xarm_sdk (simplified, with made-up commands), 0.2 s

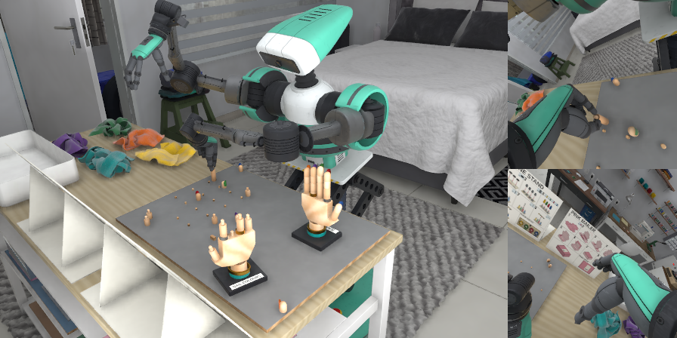R 461 -302 1192, 0 -1 -100, 100 0 0, 96, tips 15 -12 123, 21 106 124, 4 106 125, -13 107 122, -28 104 102. L 314 -234 873, -5 -3 -100, 81 58 -6, 4, tips 15 -32 125, 16 -58 126, 7 -44 74, -10 -40 66, -21 -39 59. Base. Camera 1127 875 1512, -60 -67 -44, -72 69 -6
right.set_servo_cartesian([461.4, -302.0, 1192.2, 180.0, 0.4, 89.9])
right.set_gripper_position(850)
right.move_thumb(14.9, -12.0, 123.1)
right.move_index(21.1, 105.6, 124.2)
right.move_middle(3.9, 106.3, 125.3)
right.move_ring(-12.5, 106.7, 121.6)
right.move_little(-28.2, 104.4, 102.2)
left.set_servo_cartesian([313.8, -233.7, 872.8, -176.8, -0.1, 125.4])
left.set_gripper_position(35)
left.move_thumb(15.2, -32.1, 124.5)
left.move_index(16.1, -58.5, 126.2)
left.move_middle(6.7, -43.6, 73.8)
left.move_ring(-9.6, -40.4, 65.8)
left.move_little(-21.0, -38.9, 59.4)
base.move(0.0, 0.0, 0.0)

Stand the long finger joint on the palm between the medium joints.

right.set_servo_cartesian([461.4, -301.7, 1192.4, 180.0, 0.4, 89.9])
left.set_servo_cartesian([314.0, -233.8, 869.7, -176.8, 0.0, 125.4])
left.set_gripper_position(0)
left.move_thumb(15.2, -37.1, 124.5)
left.move_index(17.1, -51.5, 125.2)
left.move_middle(6.7, -43.6, 73.9)
left.move_ring(-9.6, -40.6, 65.7)
left.move_little(-20.8, -38.8, 59.4)
